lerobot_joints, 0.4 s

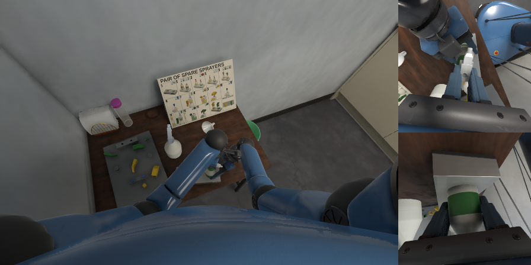R joints 5 7 55 44 -90 -127, 364 -87 69, -27 72 -64, -94 -35 0, 56. L joints -47 10 90 0 -101 114, 365 -88 194, -1 1 -100, -92 40 1, 17. Torso joints 843. Base. Camera 94 -6 990, 47 -5 -88, -10 -100 0
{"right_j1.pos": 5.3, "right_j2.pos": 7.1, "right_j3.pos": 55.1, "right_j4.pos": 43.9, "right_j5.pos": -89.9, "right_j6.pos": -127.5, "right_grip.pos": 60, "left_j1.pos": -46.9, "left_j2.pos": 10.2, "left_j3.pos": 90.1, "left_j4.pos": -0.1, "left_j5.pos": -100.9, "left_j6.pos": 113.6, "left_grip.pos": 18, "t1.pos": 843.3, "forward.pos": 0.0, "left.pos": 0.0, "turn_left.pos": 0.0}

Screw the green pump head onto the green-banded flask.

{"right_j1.pos": 4.3, "right_j2.pos": 9.1, "right_j3.pos": 52.3, "right_j4.pos": 42.4, "right_j5.pos": -91.1, "right_j6.pos": -130.0, "right_grip.pos": 49, "left_j1.pos": -46.7, "left_j2.pos": 10.5, "left_j3.pos": 89.6, "left_j4.pos": 0.1, "left_j5.pos": -100.7, "left_j6.pos": 61.5, "left_grip.pos": 0, "t1.pos": 843.2, "forward.pos": -0.1, "left.pos": 0.1, "turn_left.pos": 0.0}
